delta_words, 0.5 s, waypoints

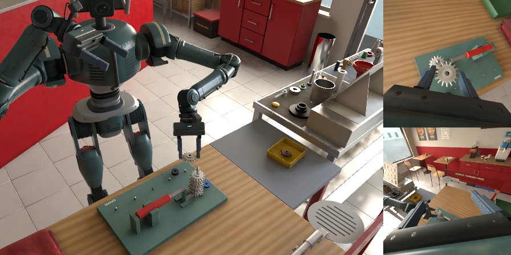R -189 389 803, 88 37 -29, -25 -14 -96, 110. L 33 787 867, 7 81 -58, -99 -1 -12, 54. Base. Camera 977, 3 61 80, 100 -5 0

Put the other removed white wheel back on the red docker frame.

R right 0 L right 25 up 1 away 11 tipaway 0 close 6 B500500500
